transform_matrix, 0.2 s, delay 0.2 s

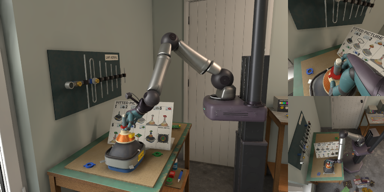R 571 198 200, 43 27 -86, 52 -85 0, 36, tips 16 12 111, 15 81 111, 6 44 70, -10 42 61, -21 39 56. Base. Camera 243 1130 552, 22 -96 -18, -98 -22 -3
matrix: 0.735 0.520 0.435 0.571 0.446 -0.854 0.269 0.198 0.511 -0.003 -0.859 0.200; gripper: 0.036; thumb: 0.016 0.012 0.111; index: 0.015 0.081 0.111; middle: 0.006 0.044 0.070; ring: -0.010 0.042 0.061; little: -0.021 0.039 0.056
base: 0.000 0.000 0.000

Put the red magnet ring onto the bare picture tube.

matrix: 0.735 0.521 0.435 0.568 0.446 -0.854 0.269 0.197 0.512 -0.004 -0.859 0.213; gripper: 0.035; thumb: 0.015 0.013 0.111; index: 0.015 0.081 0.112; middle: 0.006 0.043 0.075; ring: -0.010 0.041 0.065; little: -0.021 0.039 0.058
